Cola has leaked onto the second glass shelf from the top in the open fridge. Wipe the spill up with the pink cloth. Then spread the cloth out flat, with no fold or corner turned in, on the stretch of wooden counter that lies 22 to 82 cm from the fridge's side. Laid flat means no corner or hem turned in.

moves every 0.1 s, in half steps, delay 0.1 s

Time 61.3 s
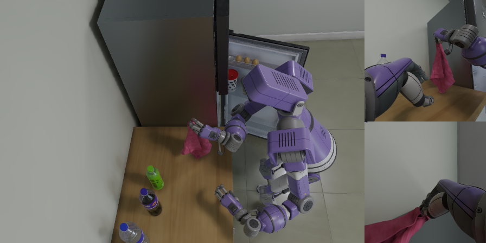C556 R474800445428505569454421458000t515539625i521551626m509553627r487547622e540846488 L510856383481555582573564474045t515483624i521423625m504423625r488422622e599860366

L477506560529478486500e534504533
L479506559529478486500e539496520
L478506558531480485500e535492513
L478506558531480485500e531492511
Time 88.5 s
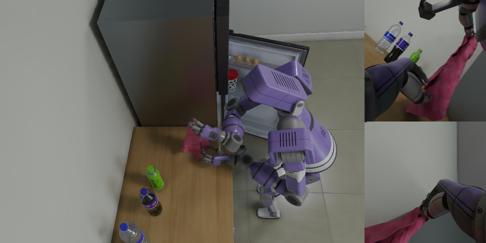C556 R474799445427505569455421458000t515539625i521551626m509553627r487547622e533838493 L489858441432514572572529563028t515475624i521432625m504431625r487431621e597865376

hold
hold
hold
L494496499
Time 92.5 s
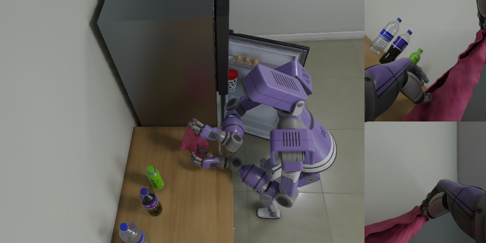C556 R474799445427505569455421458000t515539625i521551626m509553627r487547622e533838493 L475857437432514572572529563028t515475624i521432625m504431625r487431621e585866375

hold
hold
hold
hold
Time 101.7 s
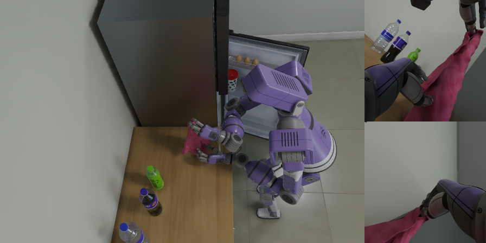C556 R474799445427505569455421458000t515539625i521551626m509553627r487547622e533838493 L483857443432514572572529563042t515482625i521424625m504425625r487424622e592866378

hold
hold
hold
hold
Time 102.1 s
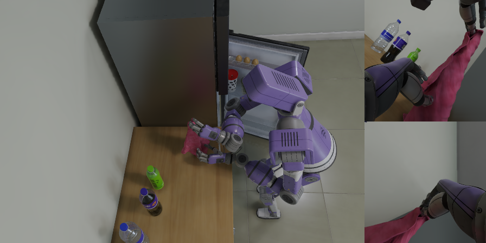C556 R474799445427505569455421458000t515539625i521551626m509553627r487547622e533838493 L483857443432514572572529563042t515482625i521424625m504425625r487424622e592866378

hold
hold
hold
hold
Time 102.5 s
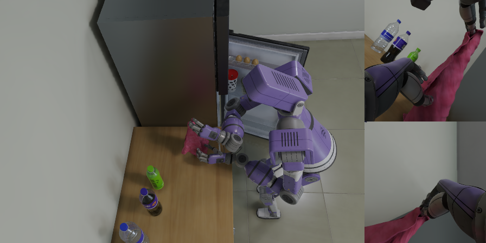C556 R474799445427505569455421458000t515539625i521551626m509553627r487547622e533838493 L483857443432514572572529563042t515482625i521424625m504425625r487424622e592866378

hold
hold
hold
hold
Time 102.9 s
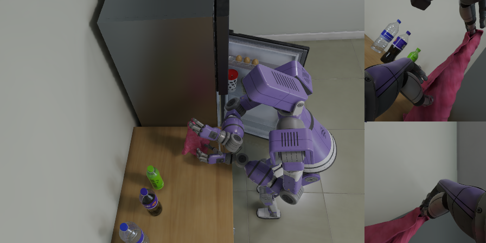C556 R474799445427505569455421458000t515539625i521551626m509553627r487547622e533838493 L483857443432514572572529563042t515482625i521424625m504425625r487424622e592866378

hold
hold
hold
hold
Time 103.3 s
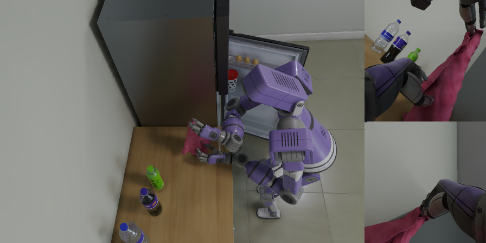C556 R474799445427505569455421458000t515539625i521551626m509553627r487547622e533838493 L483857443432514572572529563042t515482625i521424625m504425625r487424622e592866378

hold
R502500499503500498500 L510500489t500497500i500501500r500504500
R502500496507498496500 L521502477t501492499i500504500m500502500r500505500
R505502492513496491500 L539502460t500499500i500501500m500501500r500499500
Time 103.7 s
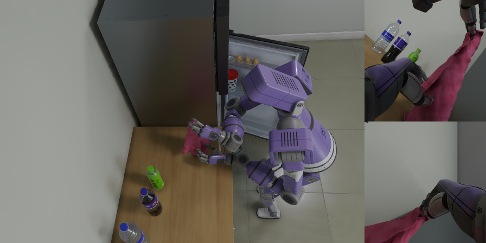C556 R474800445427505569454422457000t515539625i521551626m509553627r487547622e533838493 L485857441432514572572529563041t515480625i521425625m504425625r487427622e592866378

R505502490518496488500 L550504445t500502500r500498500
R508502487523494485500 L555504438
R509502485525494484500 L550504438
R510502482528494484500 L540504445
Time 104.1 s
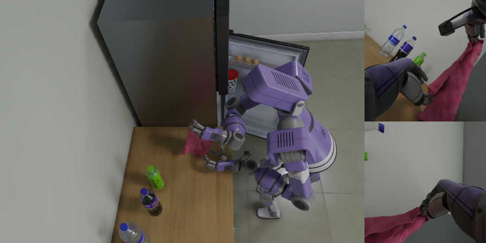C556 R475800442425502566450434445000t515539625i521551626m509553627r487547622e533837494 L495858430432514572572529563040t515480624i521426625m504426625r487426622e603861369

R510502482528494484500 L527502454
R510502482528492481500e492486505 L521502455
R510502482527492482500e491484504 L519502459
R509502485523494485500e491488501 L518504462
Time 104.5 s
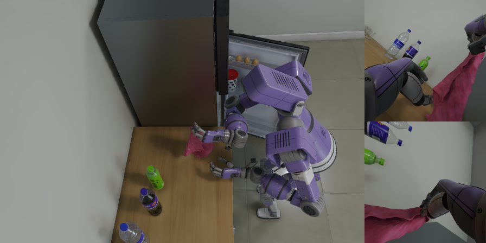C556 R477800438422498562446453431000t515539625i521551626m509553627r487547622e532836495 L501858420432514572572529563040t515481624i521426625m504426625r487426622e610853359

R508504487522496486500e493492497 L515504469
R507500488517496489500 L512502475
R505500492510498493500 L507500486
L503500493
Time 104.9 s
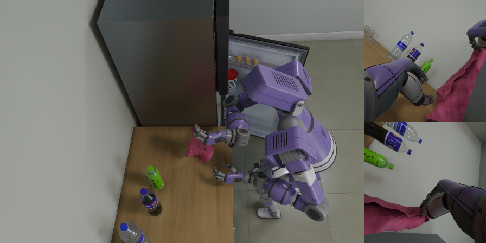C556 R479800436420496559445467423000t515539625i521551626m509553627r487547622e531834495 L504859414432514572572529563040t515481624i521426625m504426625r487426622e612848353

hold
hold
hold
hold
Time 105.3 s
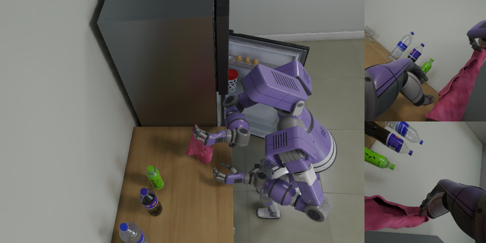C556 R479801436420496560444468423000t515539625i521551626m509553627r487547622e531833495 L504859414432514572572529563040t515481624i521426625m504426625r487426622e612847352

hold
hold
hold
hold
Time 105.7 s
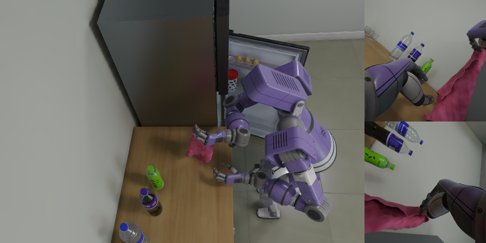C556 R479801436420496560444468423000t515539625i521551626m509553627r487547622e531833495 L504859414432514572572529563040t515481624i521426625m504426625r487426622e612847352

hold
hold
hold
hold
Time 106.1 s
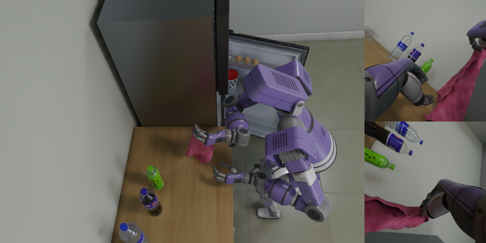C556 R479801436420496560444468423000t515539625i521551626m509553627r487547622e531833495 L504859414432514572572529563040t515481624i521426625m504426625r487426622e612847352

hold
R500500500502500499500
hold
hold
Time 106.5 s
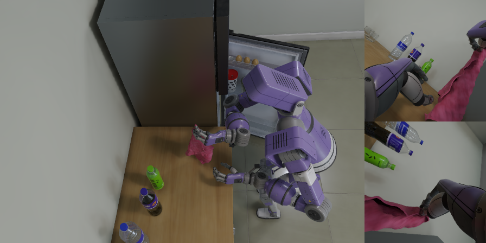C556 R479801436420496560444469423000t515539625i521551626m509553627r487547622e531833495 L504859414432514572572529563040t515481624i521426625m504426625r487426622e612847352

hold
hold
hold
hold
